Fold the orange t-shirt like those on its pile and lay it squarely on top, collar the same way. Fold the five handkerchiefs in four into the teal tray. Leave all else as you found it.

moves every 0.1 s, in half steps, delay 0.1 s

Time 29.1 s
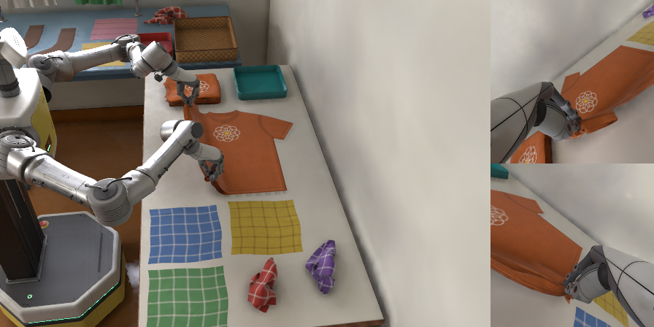C543 R480801561500600500599500513000t517544634i526555636m503552634r489550631e416750479 L456783643500600501401500487000t517457633i526447635m506452633r489449632e387766711

R514484502t506544473 L533468504t506458475
R514484502t506544473 L533470504t506458475
R515484504t506544473 L533474504t506458475
R515484504t506544473 L533474504t506458475
R517486504t506544473 L535476506t506458475
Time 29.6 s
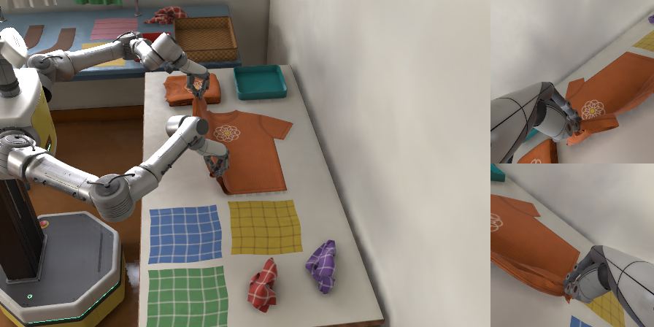C543 R485796562500600500599500513000t517544634i526555636m503552634r489550631e417748481 L466776644500600500401500487000t517457633i526447635m506453633r489449632e391761707

R517486504t506544473 L537476506t506458475
R517486504t506544473 L539478503t506458475
R518486502t506544473 L539480505t506458475
R518488502t506544473 L539480505t506458475
R515490504t506544473 L533484504t506458475
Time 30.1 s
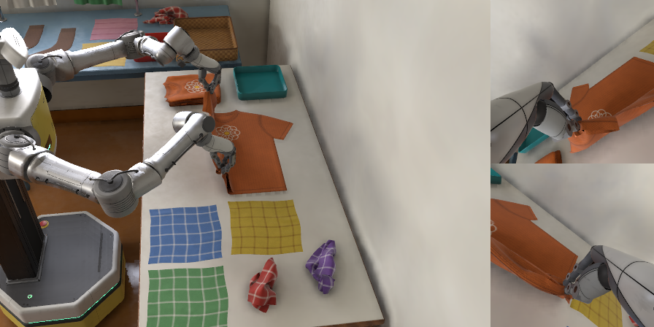C543 R490793563500600500599500513000t517544634i526555636m503552634r489550631e419747484 L477770645500600500401500487000t517456633i526447635m506453633r489449632e395757702

R510492503t506544473 L523488503t506458475
R504494501t506544473 L510494503t506458475
Rt506544473 Lt506458475
R498498500t506544473 Lt506458475
Rt506544473 Lt506459475m499508495
